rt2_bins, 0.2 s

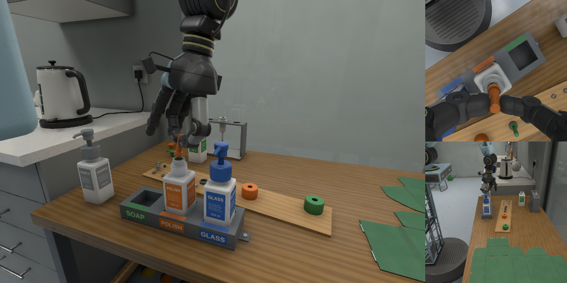R 498 15 195, -14 18 -97, 59 80 6, 7, tips 0 -18 157, 30 99 175, 0 12 160, -30 95 176. Base. Camera 130 -193 339, 89 33 -32, 35 -94 0

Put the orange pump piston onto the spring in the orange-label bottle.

0 127 129 127 128 130 128 255 128 128 128 128 128 128 128 128 128 128 128 128 128 128 128
